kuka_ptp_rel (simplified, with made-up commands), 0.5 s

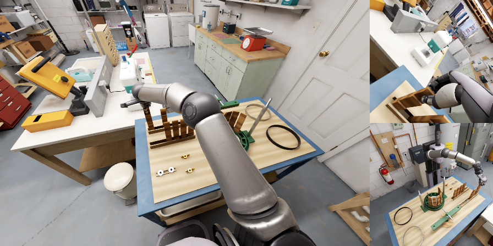R joints 116 -5 37 53 -63 -43 51, 674 38 1051, 0 0 -100, 100 0 0, 5, tips 13 30 106, 18 48 103, 4 48 106, -8 34 56. Torso joints 828. Base. Head -16 47. Camera 129 -22 1500, 65 -18 -74, -27 -96 0

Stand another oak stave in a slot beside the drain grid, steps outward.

PTP_REL {A1 22.21, A2 6.46, A3 -1.22, A4 27.25, A5 -0.41, A6 -1.05, A7 22.35}
GRIP(0.0)
SET_torso({t1 -1.4})
